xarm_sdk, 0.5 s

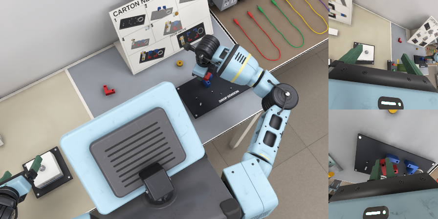R 561 -340 90, 1 0 -100, 67 -74 0, 14. L 377 360 288, 73 -25 -64, -1 -93 36, 110. Base. Camera 2 38 1331, 35 -14 -93, -36 -93 0
right.set_servo_cartesian([561.1, -339.9, 90.4, 179.7, -0.3, 42.3])
right.set_gripper_position(108)
left.set_servo_cartesian([376.5, 360.2, 288.0, 150.9, -42.9, 20.2])
left.set_gripper_position(850)
base.move(0.0, 0.0, 0.0)

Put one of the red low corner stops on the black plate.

right.set_servo_cartesian([534.7, -383.0, 86.0, 179.6, 0.0, 63.9])
right.set_gripper_position(0)
left.set_servo_cartesian([376.6, 360.2, 288.0, 150.9, -42.9, 20.2])
